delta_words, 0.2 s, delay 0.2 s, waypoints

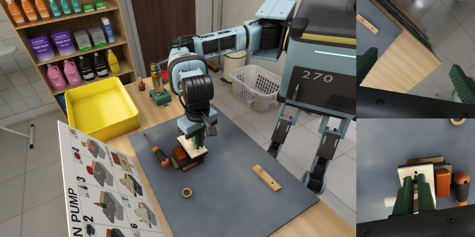R 23 503 448, 0 100 0, -84 0 -54, 8. L 430 261 307, 0 100 0, 84 0 -54, 110. Base. Camera 620, -5 66 75, 100 8 0

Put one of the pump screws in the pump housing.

R down 16 tipaway 0 close 7 L right 0 B500500500
